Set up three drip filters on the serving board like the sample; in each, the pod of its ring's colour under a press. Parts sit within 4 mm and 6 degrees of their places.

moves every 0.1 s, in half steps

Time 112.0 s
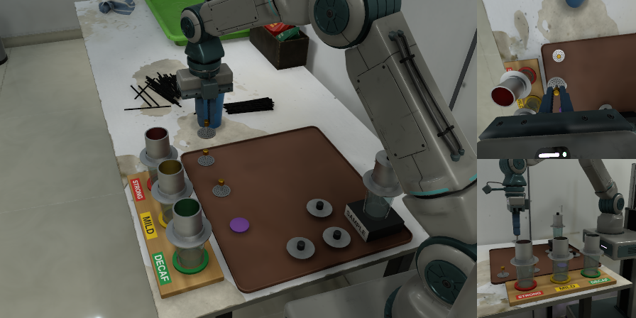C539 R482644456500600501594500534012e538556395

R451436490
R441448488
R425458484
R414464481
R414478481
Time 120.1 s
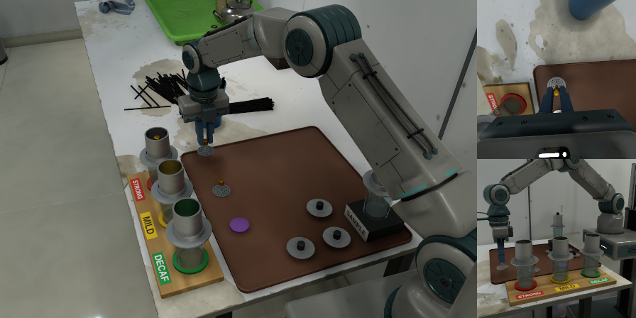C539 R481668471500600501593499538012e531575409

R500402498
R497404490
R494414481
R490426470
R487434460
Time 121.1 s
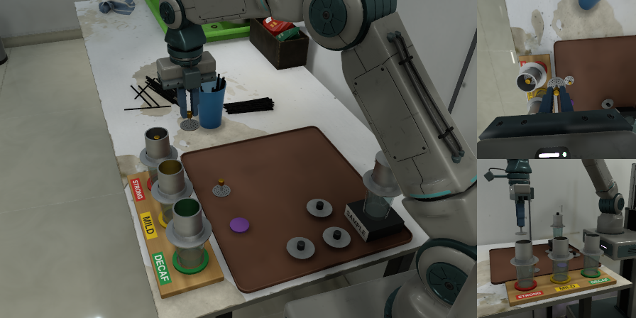C539 R473636448500600501593500538012e535555391

R467480393
R468486389
R469490395
R476502418
R483510447
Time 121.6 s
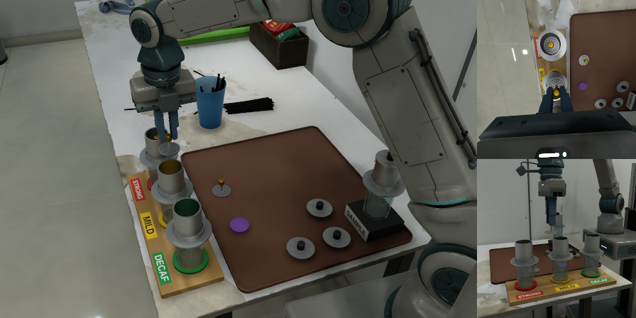C539 R466634424500600501593500538012e535548378

R493512475
hold
hold
hold
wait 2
R505502489
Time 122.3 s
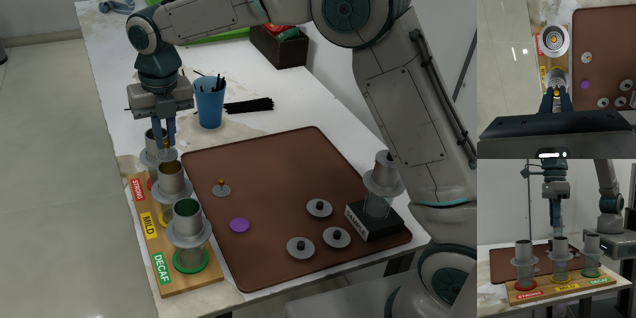C539 R465635422500600501593500538012e535547377

R511506477
R511508475
R508510483
R503512492
R501514496
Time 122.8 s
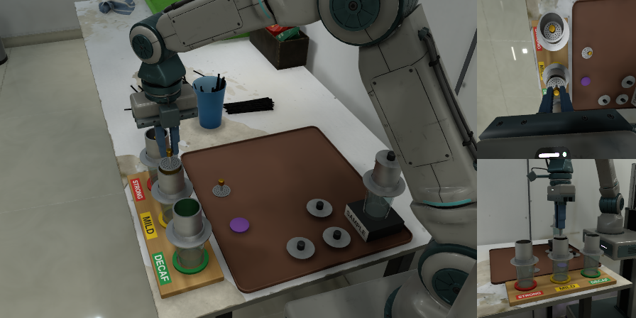C539 R467638418500600501593500538012e537546375

R500520498
R500530500
R500542500
R500548500
R500542500
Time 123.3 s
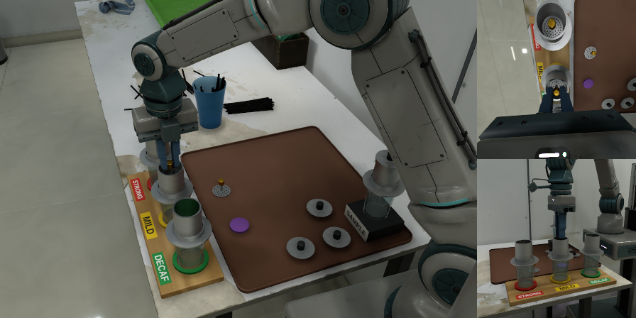C539 R467646418500600500593500538012e534548377

R502530500
R500516500
hold
R500500500
hold
hold
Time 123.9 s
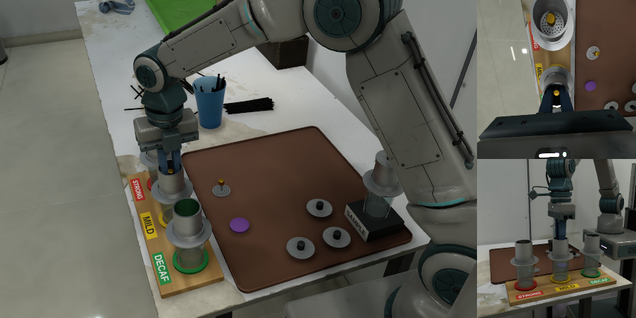C539 R467650418500600501593500538012e533549378

R500500500500500500504
hold
hold
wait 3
R500492500
R500484500
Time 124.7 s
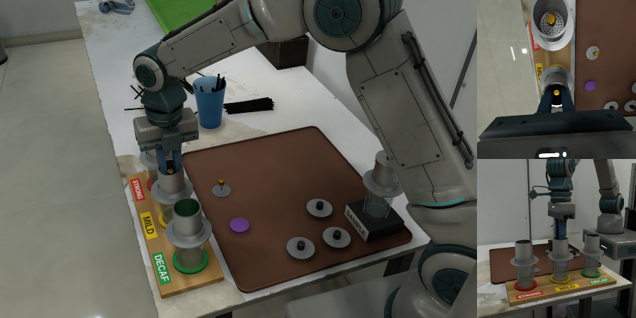C539 R467649418500600501593500538016e533549378

R500474500
R502468502
R505458507
R513452512
R523462523
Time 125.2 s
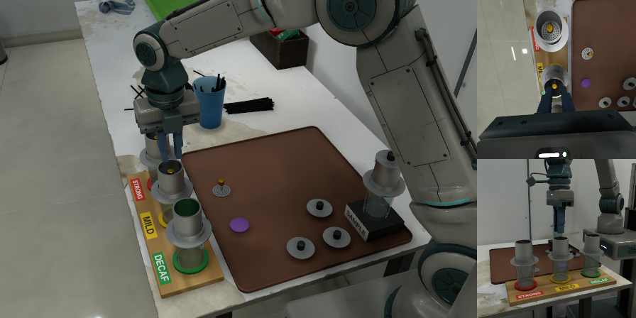C539 R468640419500600501593500538016e536546376

R536484537500500500509
R549514555
R561536562
R564554567
R560564564
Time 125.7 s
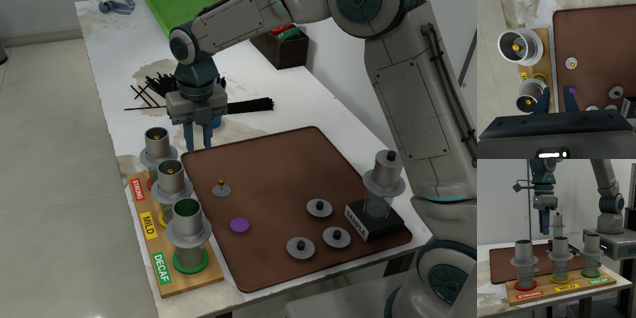C539 R482646433500600500593500538025e541546381

R551572555
R543578544
R534582533
R523582523
R514572514
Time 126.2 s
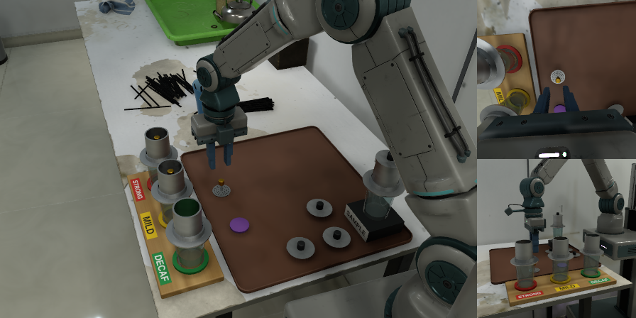C539 R491666442500600500593500538025e539553391

R505556507
R502530502
hold
R500500500
hold
hold
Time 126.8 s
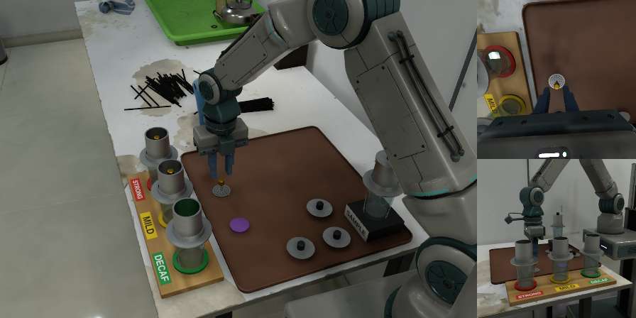C539 R491672443500600501593500538025e537556394

R500510500
R502522500
R502532500
R500530500
R500520500
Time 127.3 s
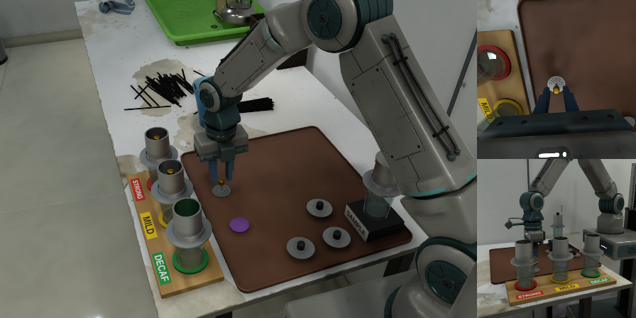C539 R491677443500600501593500538025e536559396

hold
R500500500
R500500500500500500485
R500500500
hold
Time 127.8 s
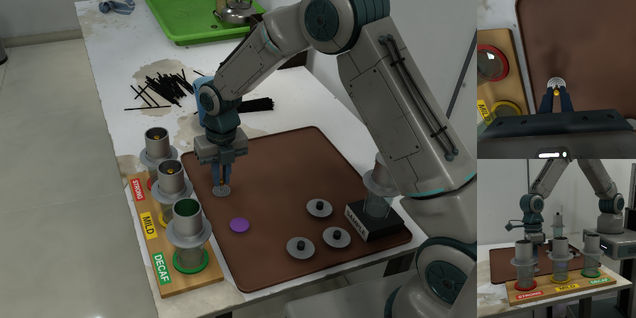C539 R491678443500600500593500538013e535559397

hold
hold
R500500500500500500497
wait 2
R500496500
R500490500
R500484500
R500478500
R500462500
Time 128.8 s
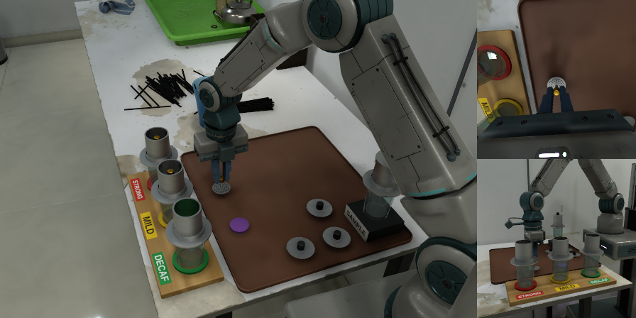C539 R491676443500600501593500538012e536558396

R500442500
R500418498
R501404496
R497404490
R494414481
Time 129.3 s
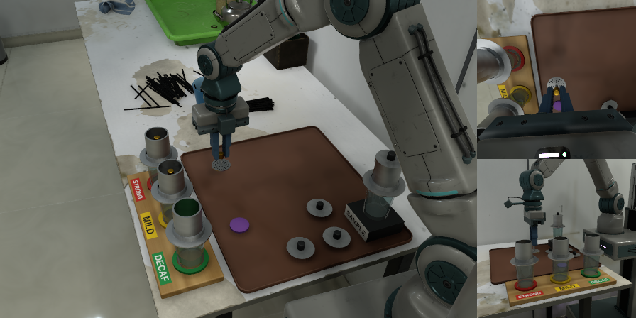C539 R491656442500600501593500538012e542549388

R490428470
R487434460
R485444446
R480450435
R475462424
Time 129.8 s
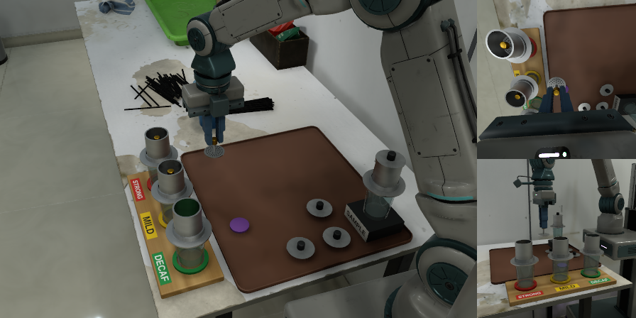C539 R488641433500600501593500538012e546542378

R474472416
R472478404
R469482393
R466484389
R467490397
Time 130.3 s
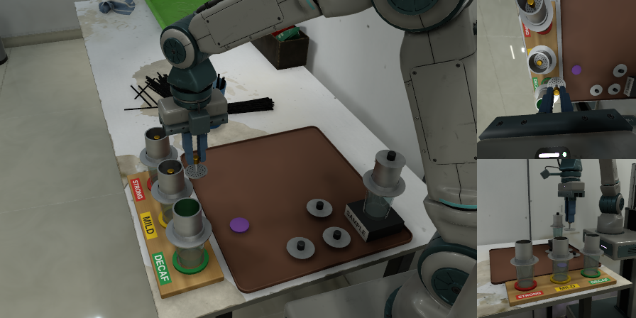C539 R480634406500600501593500538012e548537366

R474502420
R485512448
R493512475
hold
hold
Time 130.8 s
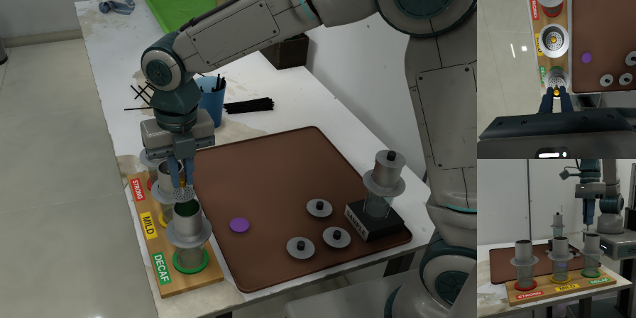C539 R476636394500600500593500538012e547537363

hold
hold
R506502487
R511506475
R512508473
R508510483
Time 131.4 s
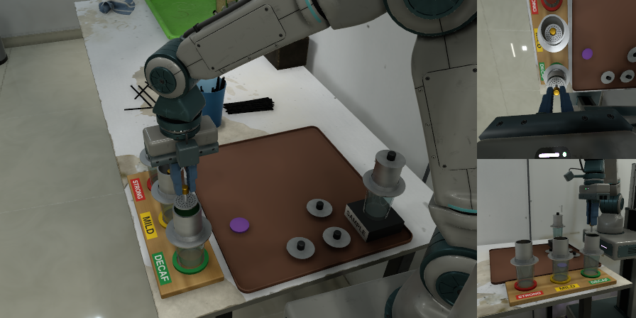C539 R477637390500600500593500538012e549536361

R503512492
R501514496
R500520500
R500530500
R502542500
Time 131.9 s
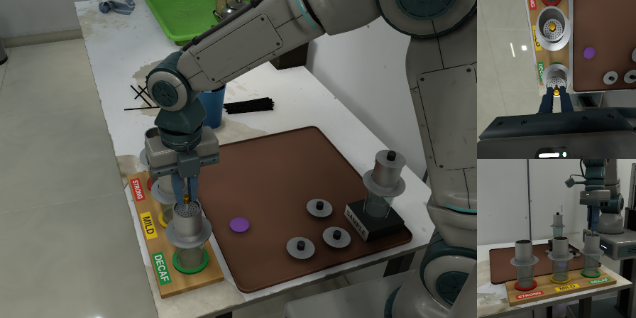C539 R478642390500600500593500538012e547537362

R500548500
R500542500
R500532500
hold
hold
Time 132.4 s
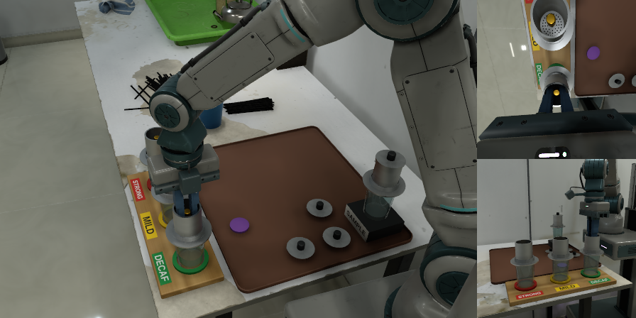C539 R478650390500600500593500538012e543539364

R500500500
hold
hold
R500500500500500500504
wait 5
R500492500
R500484500
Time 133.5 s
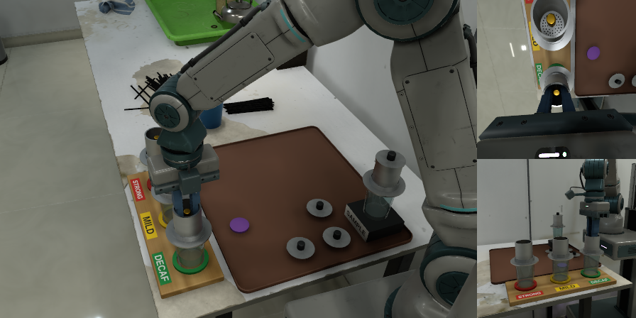C539 R478650390500600500593500538016e543539364

R500474500
R502468500
R508458501
R518454502
R534466504498502498500
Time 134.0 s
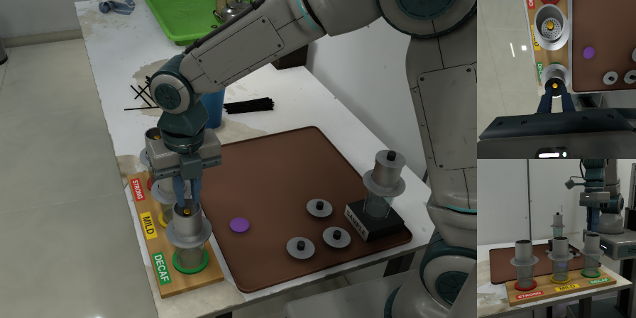C539 R478642390500600500593500538016e548536362

R551486509496502498511
R571512513496502498500
R587532515496500499500
R597548516496502499500
R598558519496502498500
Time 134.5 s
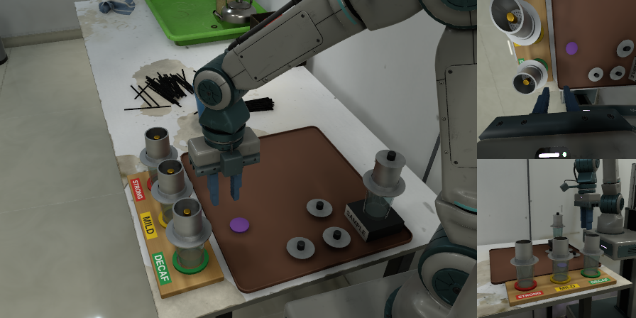C539 R497645392501600497593500536027e558533359

R601562517496502498500
R601562517496500498500
R601564517496500498500
R597566516496500498500
R587570515496502498500
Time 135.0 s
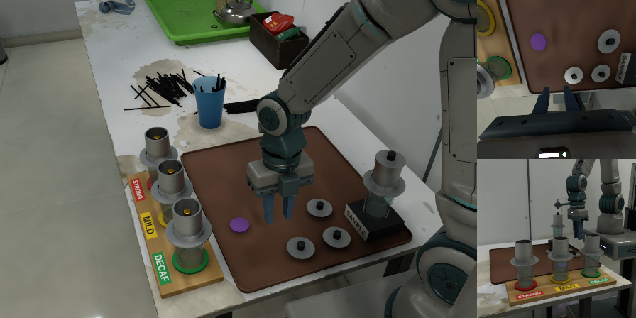C539 R520659396502600494593500536027e560533364

R573570513496502498500
R549562508
R528550504498500500500
R512528502
hold
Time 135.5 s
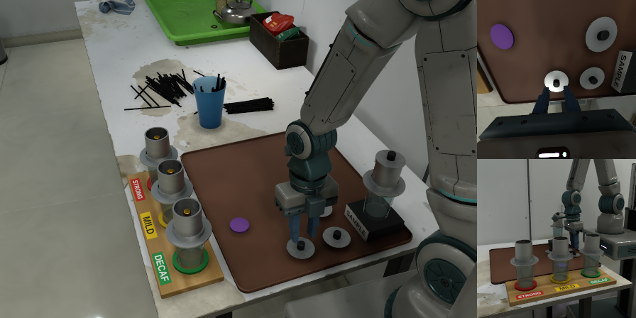C539 R534675398503600491594500535027e557537374

R500500500
hold
hold
hold
R500506500
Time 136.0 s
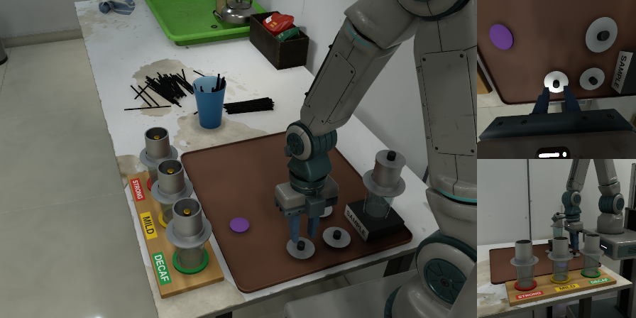C539 R534675398503600491594500535027e557537374

R500512500
R500524500
R500530500
R500530500
R500522500
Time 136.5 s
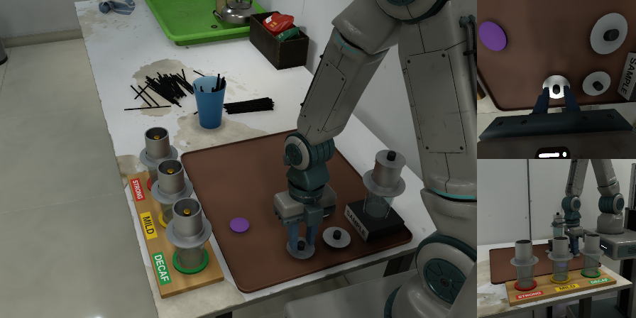C539 R534681398503600491594500535027e553540379

R500512500
hold
hold
R500500500500502500485
hold
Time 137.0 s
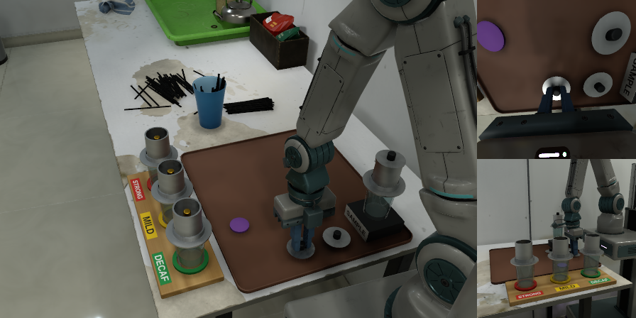C539 R534682398503600491594500534015e552541381

hold
R500500500500498500497
hold
R500500500500500500500
hold
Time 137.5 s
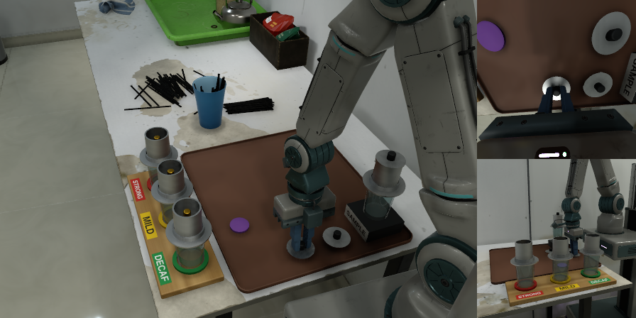C539 R534682398503600491594500535014e552541381

hold
R500496500
R500492500
R500486500
R500480500
R492466499
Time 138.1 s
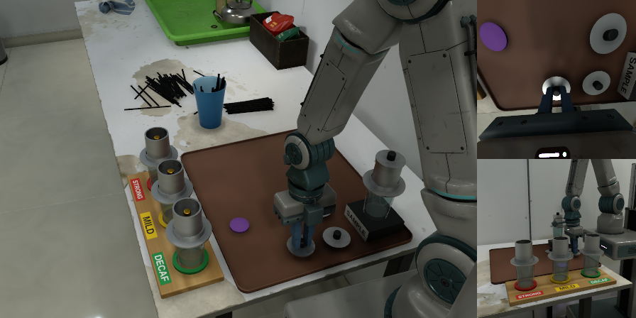C539 R534680398503600491594500535014e553540379

R482450500
R460434499
R442424499
R424422494
R416424493
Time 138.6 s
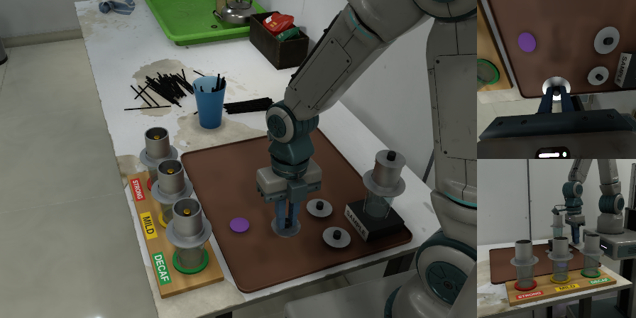C539 R523663398503600491594500535014e558534367

R412426495
R412428495
R412430495
R410430494
R408432494
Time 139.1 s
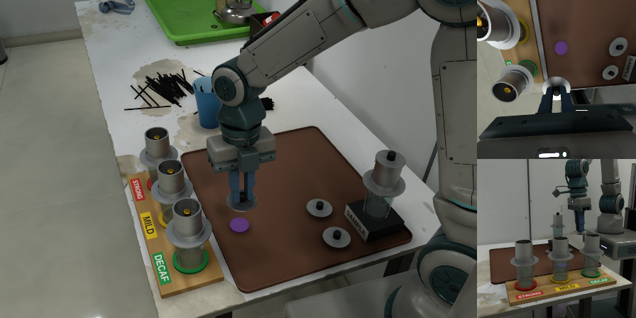C539 R500645397503600491594500535014e556534363

R410434496
R414446495
R422460496
R436484496
R452506498
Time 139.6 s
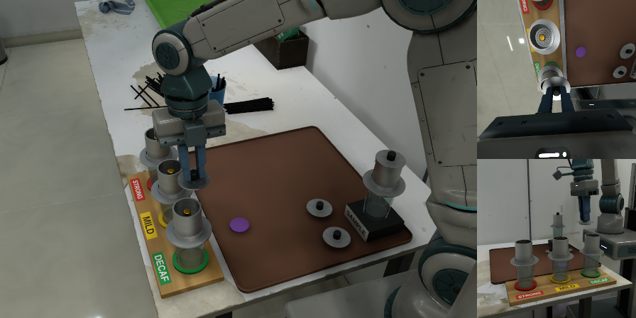C539 R481633396503600491594500535014e548537365

R472526498
R486534498
R494524499
hold
hold
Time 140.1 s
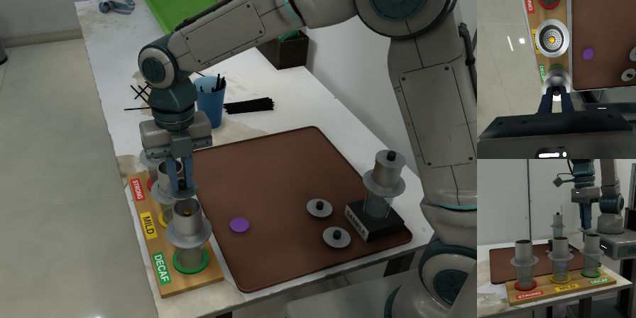C539 R475639395503600491594500535014e544539367

hold
hold
R508504483
R514508468
R515510464
R509512477
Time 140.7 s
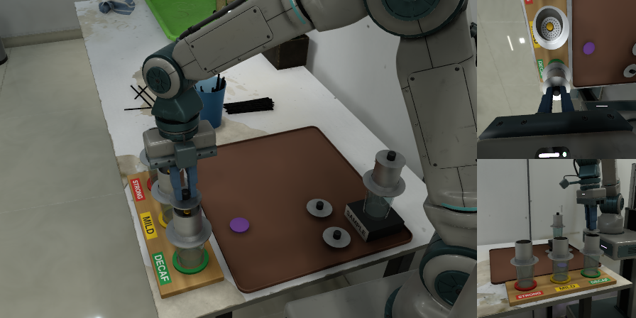C539 R477640391503600491594500535014e545538365

R503514490
R502514496
R500516498
R500516500
hold
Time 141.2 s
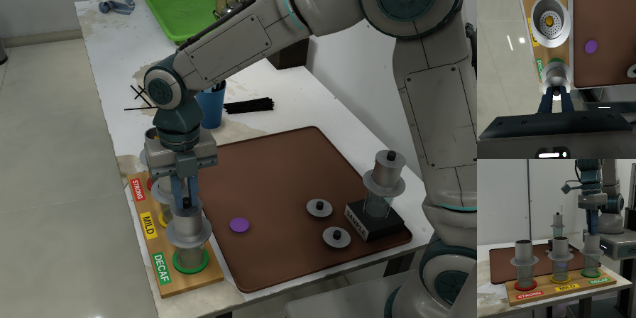C539 R478644389503600491594500535014e544539365

hold
hold
R500500500500500500511
hold
hold
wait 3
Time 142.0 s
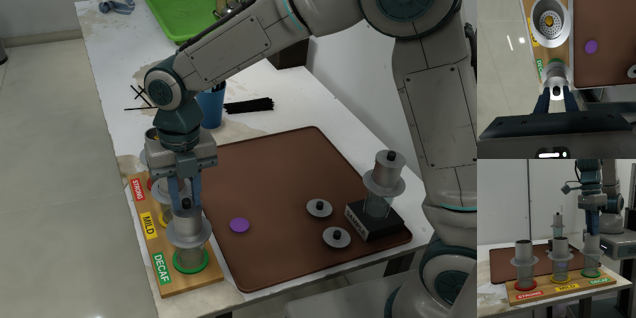C539 R478644389503600491594500535025e544539365

R502494500
R502488500
R500480500
R502476500
R510472503500494500500
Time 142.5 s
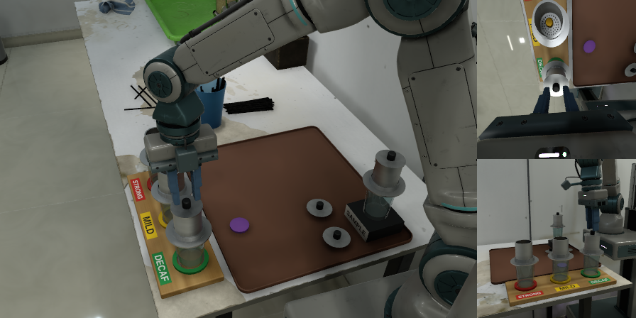C539 R478640389503600491594500535025e546538365

R526470505500488500500
R549482512498480498500
R572498517498474498503
R592518522498470498500
R602530523500468500500
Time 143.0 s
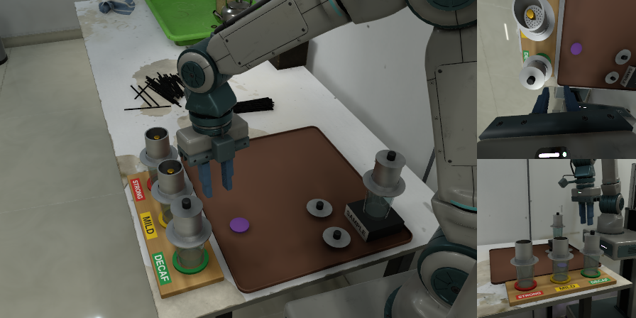C539 R492638392506599491586500551028e554534362

R606538524500468498500
R606540524498470498500
R604540523498470498500
R606540524498470498500
R606540524500470498500
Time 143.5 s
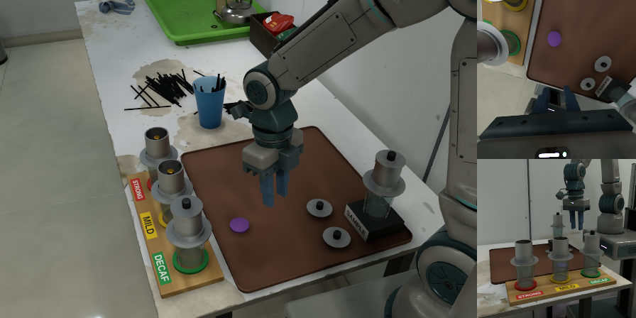C539 R518648398509599492569499572028e563532360

R606542526500470498500
R602542525500468498500
R600546523498468498500
R588550519498470498500
R576554518498470498500
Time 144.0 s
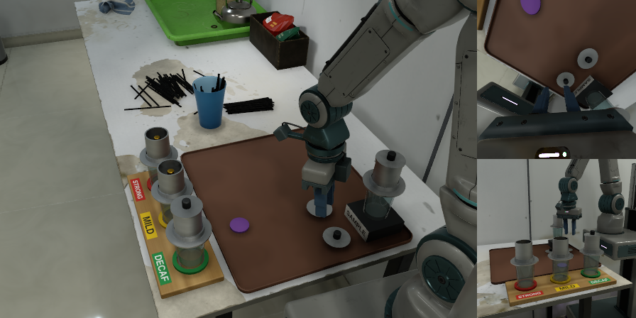C539 R545661404512599494546500589028e567532363

R558556516500468498500
R545558512500470498500
R528554506500476498500
R514546504500484500500
R504526501500490500500
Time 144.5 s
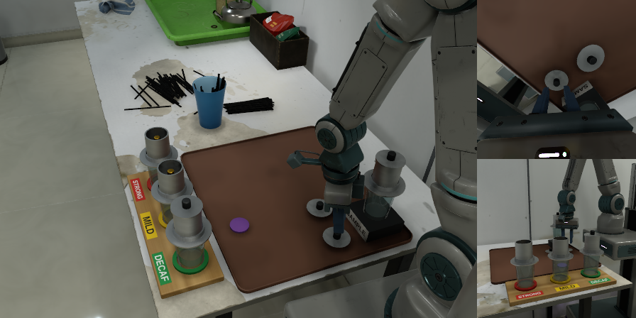C539 R554674406514599496526500597028e563536375

R502510500
hold
hold
hold
R500504500
R500512500
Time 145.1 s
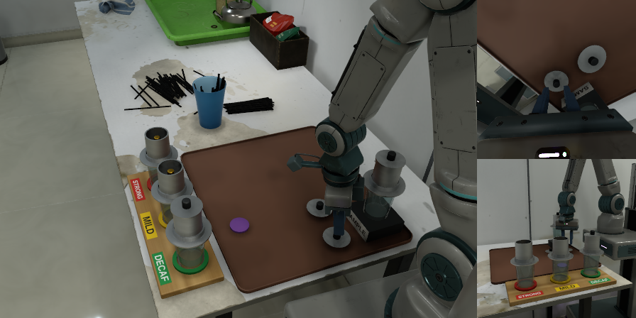C539 R554675406514599497525500597028e562537377

R500524500
R498532500
R500530500
R500522500
R500512500
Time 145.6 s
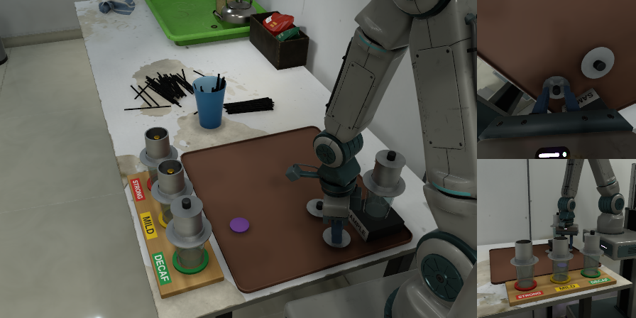C539 R554682406514599497525500597028e558540383

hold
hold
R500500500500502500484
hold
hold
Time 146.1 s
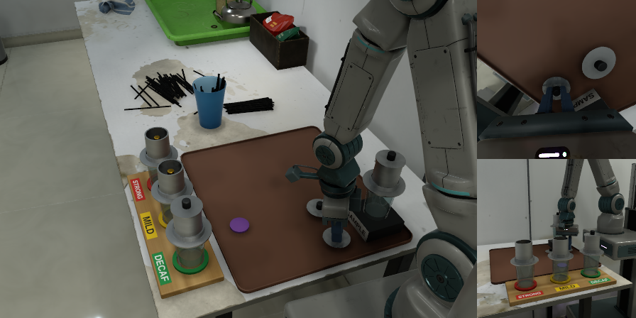C539 R554682406514599496526500597014e558541383

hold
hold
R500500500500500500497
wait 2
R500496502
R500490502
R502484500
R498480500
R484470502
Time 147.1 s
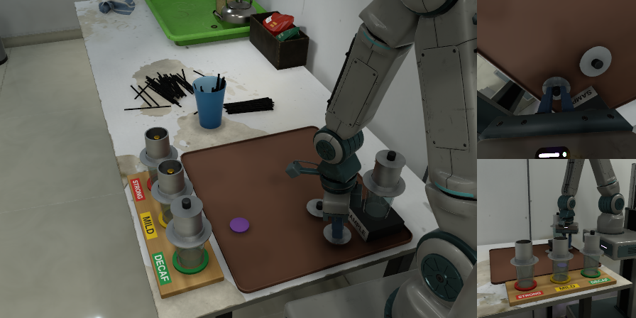C539 R554680406514599496526500597015e560539381

R463456505
R434446508500498500505
R412440511
R398440513500500500508
R396442513
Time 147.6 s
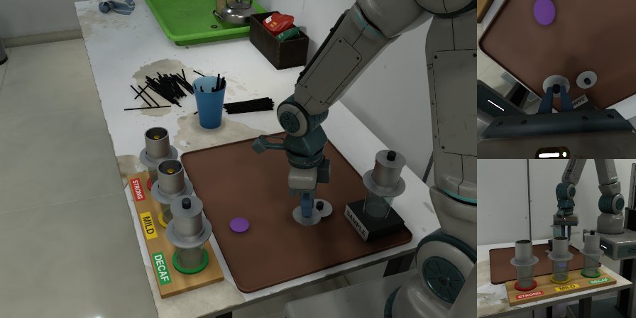C539 R534665409515599497525499597014e560536372

R395444515
R393444515
R393444515
R396446513
R396446513
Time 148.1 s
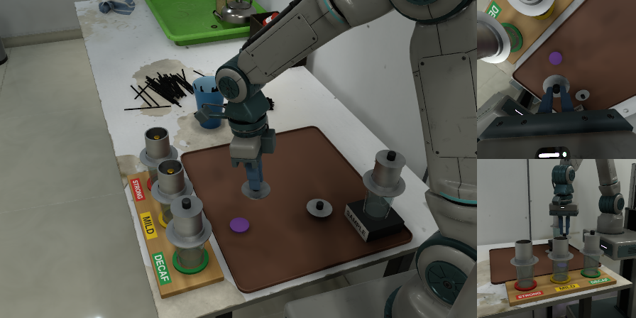C539 R510652412515599497525499597014e554537372

R396444513
R395444515
R395446515
R395446515e446530513
R395448515
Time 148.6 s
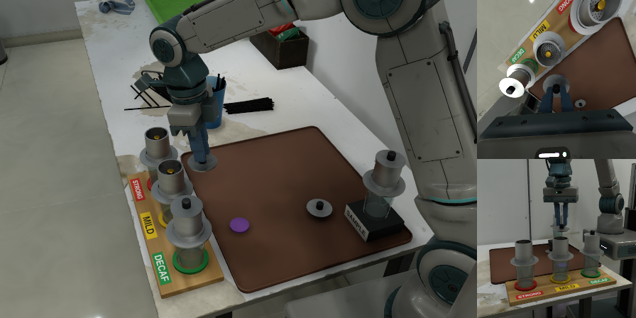C539 R483638416515599497526499597014e543543376

R402460512
R414474513
R430496511
R447514507
R467532504
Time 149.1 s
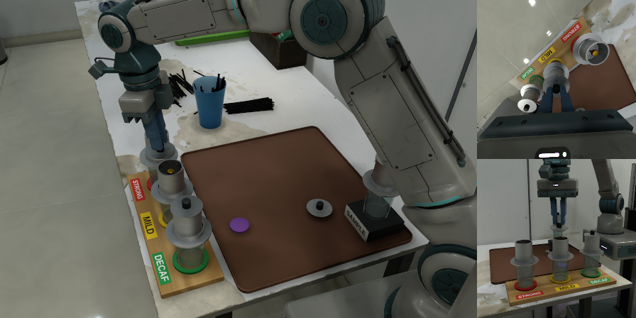C539 R462634419515599497525499597014e529553381

R483536504
R494526501
hold
hold
hold
hold
